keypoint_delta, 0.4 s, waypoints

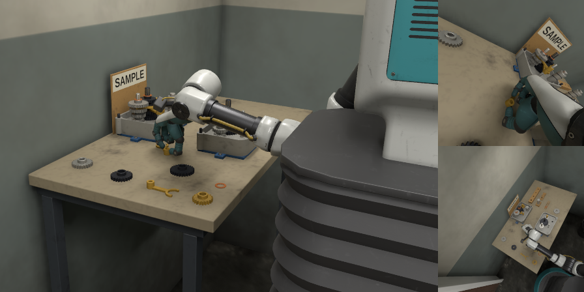R -114 457 1126, -4 100 4, -64 -5 76, 15, tips 17 26 106, 18 68 107, 6 44 74, -10 40 65, -21 39 59. Base. Camera 1261, 1 36 93, 100 -4 0

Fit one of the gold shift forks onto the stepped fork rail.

R499484499500501494504501508t500500500i500500500m500500500r500500501l500500500 B500500500
